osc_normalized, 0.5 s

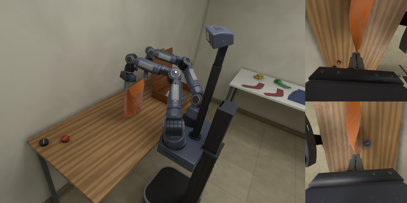R 519 -108 331, -1 17 -99, 100 1 -1, 2. L 517 124 331, 1 21 -98, -100 -1 -1, 2. Base. Camera -251 997 1006, 43 -71 -55, -81 -57 11

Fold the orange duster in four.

[-0.002, -0.032, -0.019, -0.019, -0.006, 0.003, 1.00, -0.005, 0.052, -0.023, 0.019, 0.011, -0.005, 1.00, 0.000, 0.000, 0.000]
